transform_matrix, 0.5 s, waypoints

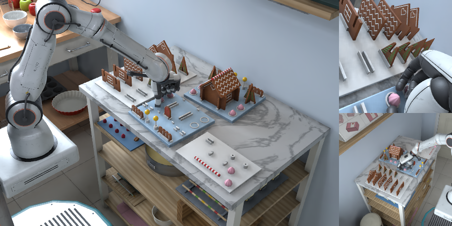R 603 -96 17, 3 2 -100, 81 58 3, 20, tips 24 37 155, 24 95 157, 9 62 102, -14 59 89, -30 55 81. Base. Camera -324 -1167 1031, 54 59 -61, 74 -67 1
matrix: -0.584 0.812 0.026 0.603 0.812 0.583 0.021 -0.096 0.002 0.033 -0.999 0.017; gripper: 0.020; thumb: 0.024 0.037 0.155; index: 0.024 0.095 0.157; middle: 0.009 0.062 0.102; ring: -0.014 0.059 0.089; little: -0.030 0.055 0.081
base: 0.000 0.000 0.000

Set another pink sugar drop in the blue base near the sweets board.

matrix: -0.580 0.814 0.026 0.601 0.815 0.580 0.021 -0.100 0.002 0.034 -0.999 0.054; gripper: 0.018; thumb: 0.025 0.039 0.155; index: 0.024 0.095 0.156; middle: 0.009 0.062 0.105; ring: -0.014 0.058 0.093; little: -0.030 0.055 0.084
